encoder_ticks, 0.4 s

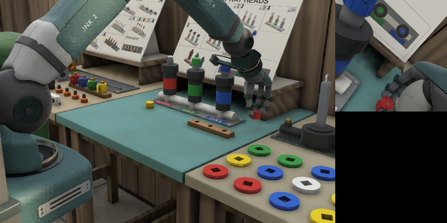R joints 16 40 87 16 0, 702 -174 57, 0 0 -100, 96 -29 0, 19, tips 15 27 124, 25 59 126, 6 62 125. Torso joints 526. Base. Camera -337 -580 413, 78 53 -32, 57 -82 1
2235,2498,3040,2233,2051,19,15,27,124,25,59,126,6,62,125,526,0,0,2048

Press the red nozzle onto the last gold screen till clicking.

2202,2415,2991,2363,2049,4,16,39,122,23,52,124,7,56,123,526,0,0,2048
